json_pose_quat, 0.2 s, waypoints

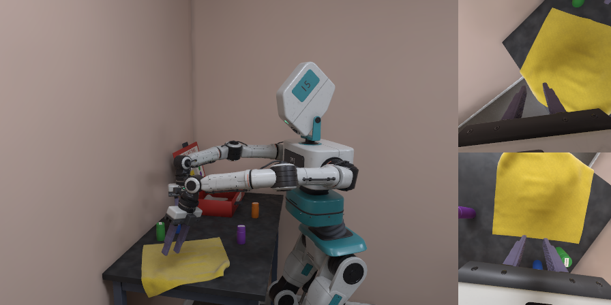R 618 -56 101, 0 9 -100, 100 -4 0, 45. L 693 197 103, 34 -7 -94, -78 -58 -24, 44. Base. Camera 756 1310 669, -23 -95 -19, -97 24 0
{"right": {"position": [0.618, -0.056, 0.101], "rotation": [0.033, -0.721, -0.692, -0.032], "gripper": 0.045}, "left": {"position": [0.693, 0.197, 0.103], "rotation": [0.048, -0.873, 0.455, -0.167], "gripper": 0.044}, "base": [0.000, 0.000, 0.000]}

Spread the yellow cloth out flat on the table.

{"left": {"position": [0.669, 0.213, 0.105], "rotation": [0.033, -0.816, 0.568, -0.100]}}
